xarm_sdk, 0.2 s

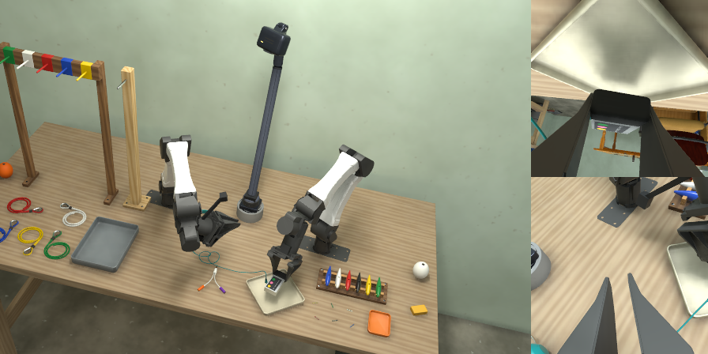R 250 27 188, -54 66 -52, 74 67 8, 16. L 295 210 60, 62 -13 -78, 19 98 -1, 43. Camera 1550 431 1502, -75 -19 -63, -31 94 9
right.set_servo_cartesian([250.3, 27.4, 188.4, 171.6, -58.5, 139.4])
right.set_gripper_position(178)
left.set_servo_cartesian([295.2, 209.6, 60.1, -179.1, 38.9, 169.7])
left.set_gripper_position(490)

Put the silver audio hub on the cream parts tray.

right.set_servo_cartesian([250.4, 27.4, 188.6, 171.4, -58.5, 139.5])
left.set_servo_cartesian([295.3, 209.6, 59.5, -179.1, 38.9, 169.7])
left.set_gripper_position(376)
